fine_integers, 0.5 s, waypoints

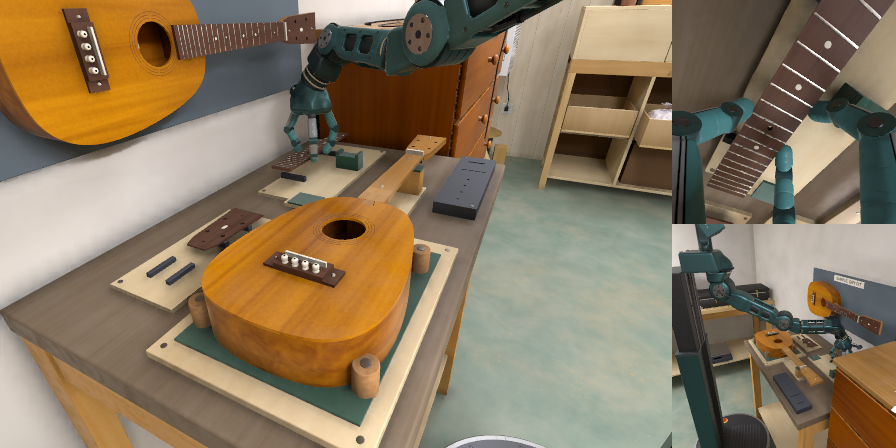R 701 -74 47, 0 -1 -100, -94 -34 0, 54, tips 0 -40 152, 29 17 152, -28 16 152. Base. Camera 37 494 343, 63 -60 -50, -70 -71 -2
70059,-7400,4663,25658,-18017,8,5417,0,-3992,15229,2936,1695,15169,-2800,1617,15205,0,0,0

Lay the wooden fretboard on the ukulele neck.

56491,-3201,10675,25673,-17881,-70,3907,0,-3463,15121,2842,1399,15079,-2700,1217,15096,2,0,5
